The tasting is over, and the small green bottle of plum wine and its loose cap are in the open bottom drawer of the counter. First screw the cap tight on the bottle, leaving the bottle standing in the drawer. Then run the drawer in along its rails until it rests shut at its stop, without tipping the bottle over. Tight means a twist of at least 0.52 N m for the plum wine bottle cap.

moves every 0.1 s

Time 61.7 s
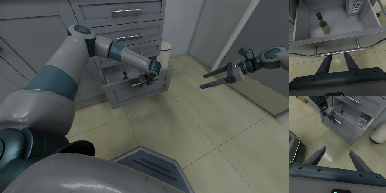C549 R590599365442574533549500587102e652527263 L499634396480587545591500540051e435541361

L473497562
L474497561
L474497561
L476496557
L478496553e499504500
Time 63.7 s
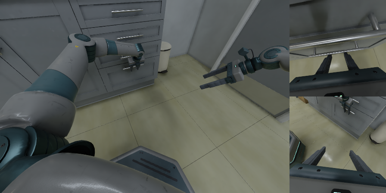C549 R590599364442574533549500587102e653527263 L477634448480587546591500540050e433548361

L507496482500501500540
L512490469500500500528e493488498
L516484461e492482497
L518476456500500500500
L519471455
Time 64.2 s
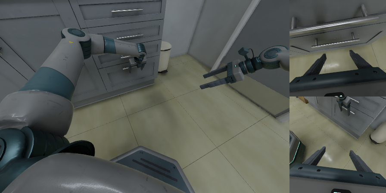C549 R590599364442574533549500587102e653527263 L482629437480586546592500540100e429542360

L518469456
L516469459
L514473465
L511478472
L507487482
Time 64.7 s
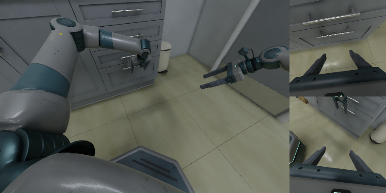C549 R590599365442574533549500587102e653527263 L489617421480586546592500540100e427534359

hold
hold
hold
hold
hold
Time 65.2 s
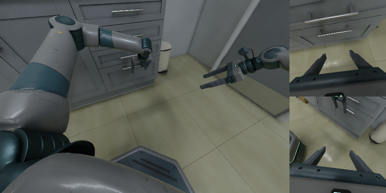C549 R590599365442574533549500587102e653527263 L490616419480587546592500540100e427533358

hold
hold
hold
hold
hold
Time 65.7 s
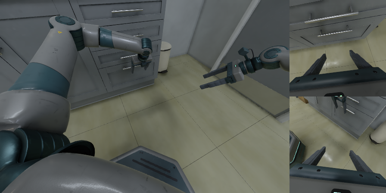C549 R590599365442574533549500587102e653527263 L490616419480587546592500540100e427533358

done
